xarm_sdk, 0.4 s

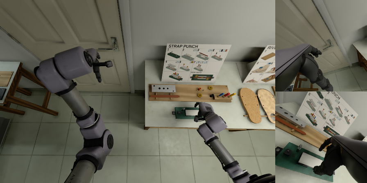R 297 -444 81, 0 0 -100, 90 -43 0, 34, tips 14 13 125, 23 80 126, 5 43 74, -11 40 66, -27 38 59. L 545 86 439, 0 1 -100, -100 1 0, 96, tips 15 12 123, 26 -105 124, 5 -106 125, -16 -106 122, -40 -102 103. Base. Camera 214 -13 918, 35 -9 -93, -24 -97 0
right.set_servo_cartesian([297.1, -443.9, 81.3, 179.9, 0.1, 64.6])
right.set_gripper_position(301)
right.move_thumb(14.5, 12.6, 124.5)
right.move_index(23.5, 79.8, 125.6)
right.move_middle(5.0, 43.5, 74.2)
right.move_ring(-11.3, 39.8, 66.0)
right.move_little(-27.1, 38.0, 59.0)
left.set_servo_cartesian([544.9, 85.7, 438.6, -179.9, 0.5, -90.3])
left.set_gripper_position(850)
left.move_thumb(15.0, 12.0, 123.1)
left.move_index(25.9, -105.4, 124.4)
left.move_middle(5.0, -106.2, 125.3)
left.move_ring(-16.1, -106.3, 121.7)
left.move_little(-39.7, -102.0, 103.2)
base.move(0.0, 0.0, 0.0)

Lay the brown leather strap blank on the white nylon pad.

right.set_servo_cartesian([297.2, -443.9, 81.2, 179.9, 0.1, 64.6])
right.set_gripper_position(683)
right.move_thumb(14.9, -8.4, 124.2)
right.move_index(25.7, 101.4, 125.3)
right.move_middle(5.0, 83.3, 122.0)
right.move_ring(-11.4, 39.7, 65.8)
right.move_little(-27.3, 38.0, 58.6)
left.set_servo_cartesian([545.0, 85.7, 438.5, -179.9, 0.5, -90.3])
base.move(0.0, -0.3, 0.0)
